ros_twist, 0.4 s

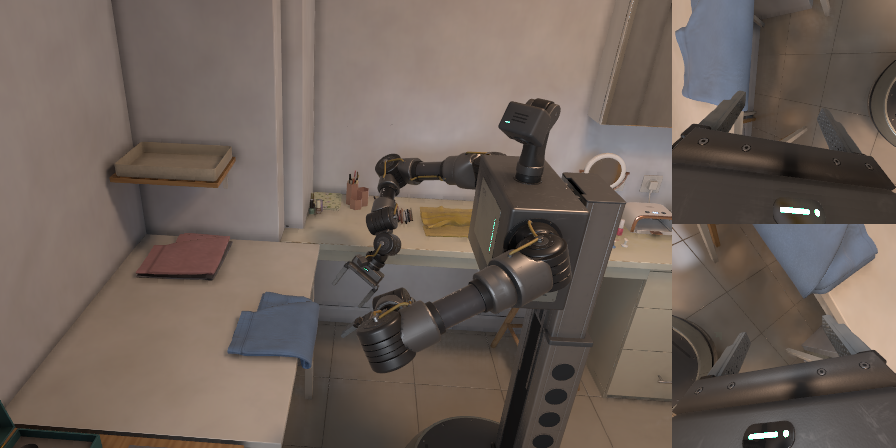R 483 -196 57, 56 18 -81, 79 -42 45, 101. L 443 60 60, 52 -35 -78, -81 9 -58, 101. Base. Camera 485 1264 1062, 3 -89 -46, -100 -5 3

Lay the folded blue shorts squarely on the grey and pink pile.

right_twist: {linear: {x: 0.018, y: 0.005, z: -0.006}, angular: {x: 0.38, y: -0.03, z: -0.49}}
right_gripper: {position: 0.101}
left_twist: {linear: {x: 0.019, y: 0.005, z: -0.006}, angular: {x: -0.03, y: -0.14, z: -0.01}}
left_gripper: {position: 0.101}
cmd_vel: {linear: {x: 0.000, y: 0.000}, angular: {z: 0.000}}
